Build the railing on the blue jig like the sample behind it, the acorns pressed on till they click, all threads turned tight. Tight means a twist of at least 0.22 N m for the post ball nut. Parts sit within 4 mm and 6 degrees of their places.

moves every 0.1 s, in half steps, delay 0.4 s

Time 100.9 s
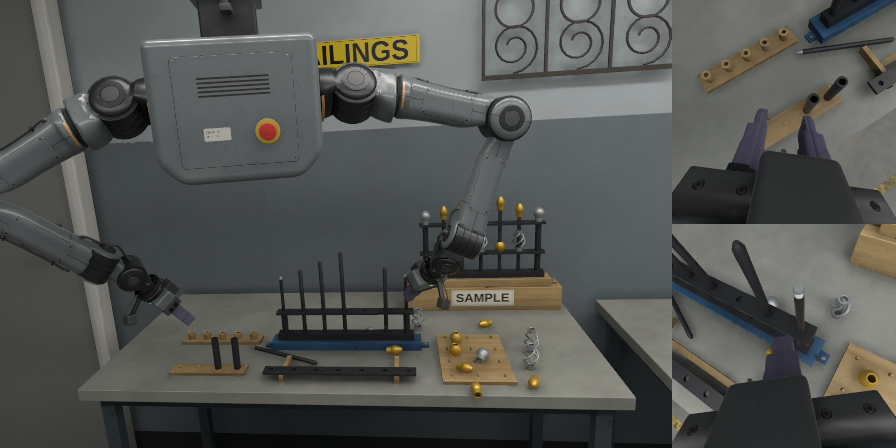C513 R544625584462569561585500552000e593506542 L395626569536579549565516426036e317525498

R553500568 L597508510489542533500
R537500563 L595514512488542531500
R521500547 L595522512488544528500
R510500529 L594530511486546527500
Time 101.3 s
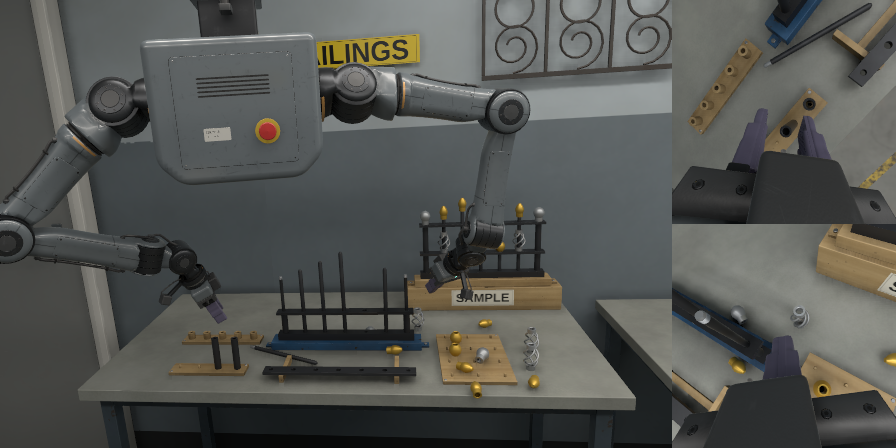C513 R561625597462569561585500552000e594502547 L417626572526590536534527410036e331546500

R503500512 L589540507484546526500
L583550508484546523500
L581558508484544520500
R498500499 L578562508484542518500
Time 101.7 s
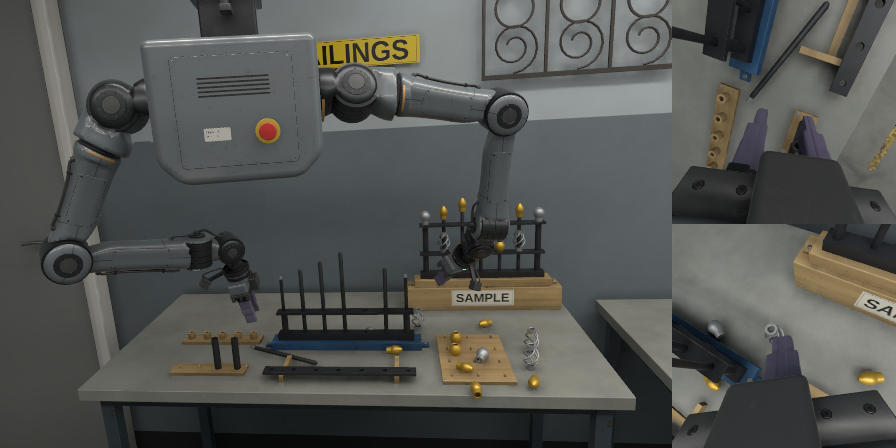C513 R568625609462569561585500552000e594502548 L438630575514597522496522403036e351563514

L568562508487530513500
L553560507492518507500
L529552502
L510538500499502502500
